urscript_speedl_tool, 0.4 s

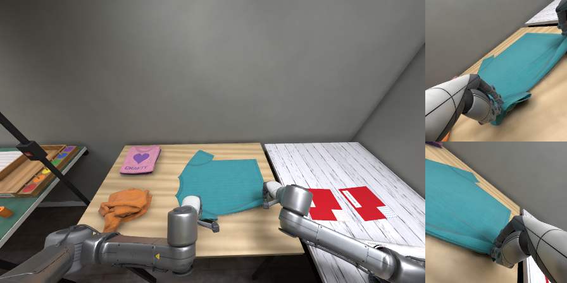R 239 646 353, 0 100 -1, -4 1 100, 0, tips 19 50 131, 20 62 135, 6 59 134, -11 56 131. L -64 623 273, 0 100 0, 3 0 -100, 0, tips 19 -53 131, 29 -62 135, 6 -60 135, -12 -55 131. Base. Camera 675, 0 65 76, 100 0 0

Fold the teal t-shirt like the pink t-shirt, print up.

speedl(in_tool([-0.002, 0.014, -0.018, 0.18, 0.01, 0.00]), a=5) # right
rq_move(255) # right
set_thumb([0.000, 0.000, 0.000]) # right
set_index([0.000, 0.000, 0.000]) # right
set_middle([0.000, 0.000, 0.000]) # right
set_ring([0.000, 0.000, 0.000]) # right
speedl(in_tool([0.001, -0.079, -0.061, -0.20, -0.01, 0.00]), a=5) # left
rq_move(255) # left
set_thumb([0.000, 0.000, 0.000]) # left
set_index([0.000, 0.000, 0.000]) # left
set_middle([0.000, 0.000, 0.000]) # left
set_ring([0.000, 0.000, 0.000]) # left
set_base([0.000, 0.000, 0.000])
